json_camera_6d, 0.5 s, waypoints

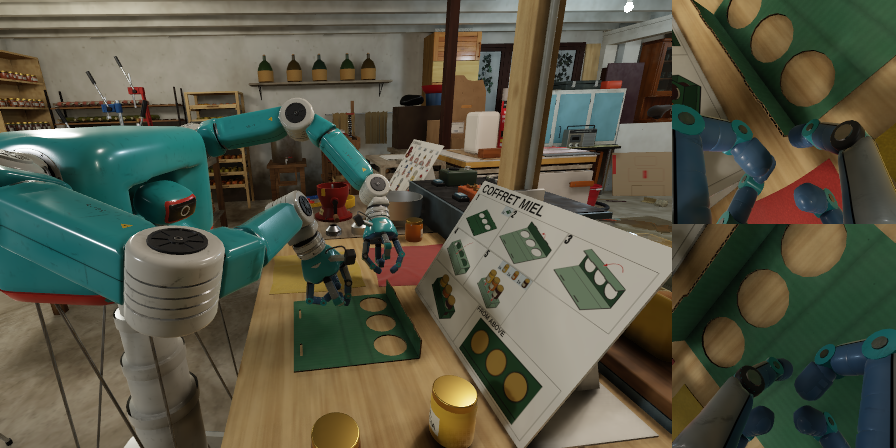R 17 156 695, 48 82 31, -87 48 7, 6, tips 0 0 123, 19 0 91, 0 19 92, -19 0 91. L 117 109 816, 8 93 -37, -99 5 -10, 19, tips 0 14 120, 19 0 91, 0 -19 121, -19 0 91. Base. Camera 1219, -3 -95 -31
{"right": {"position": [0.017, 0.156, 0.695], "rotation": [0.092, 0.299, -0.950, -0.873, 0.483, 0.068], "gripper": 0.006, "thumb": [0.000, 0.000, 0.123], "index": [0.019, 0.000, 0.091], "middle": [0.000, 0.019, 0.092], "ring": [-0.019, 0.000, 0.091]}, "left": {"position": [0.117, 0.109, 0.816], "rotation": [0.072, -0.377, -0.924, -0.994, 0.047, -0.097], "gripper": 0.019, "thumb": [0.000, 0.014, 0.120], "index": [0.019, 0.000, 0.091], "middle": [0.000, -0.019, 0.121], "ring": [-0.019, 0.000, 0.091]}, "base": [0.000, 0.000, 0.000]}

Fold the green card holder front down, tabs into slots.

{"right": {"position": [0.023, 0.188, 0.715], "rotation": [0.122, 0.291, -0.949, -0.868, 0.495, 0.040], "gripper": 0.006, "thumb": [0.000, 0.000, 0.123], "index": [0.019, 0.000, 0.092], "middle": [0.000, 0.019, 0.092], "ring": [-0.020, 0.000, 0.092]}, "left": {"position": [0.119, 0.127, 0.815], "rotation": [0.089, -0.377, -0.922, -0.994, 0.022, -0.105], "gripper": 0.022, "thumb": [0.000, 0.014, 0.120], "index": [0.020, 0.000, 0.090], "middle": [0.000, -0.022, 0.123], "ring": [-0.020, 0.000, 0.091]}, "base": [0.000, 0.000, 0.000]}
